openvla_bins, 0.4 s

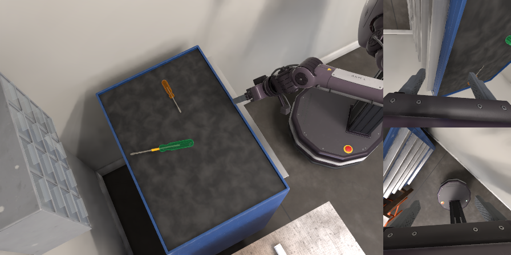R 312 -494 1199, 10 39 91, 31 -88 35, 110. L 194 -110 1259, -51 17 85, -78 34 -53, 86. Camera 2159, -10 -40 -91

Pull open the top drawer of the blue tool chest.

128 128 128 128 128 128 255 124 112 162 129 100 173 192
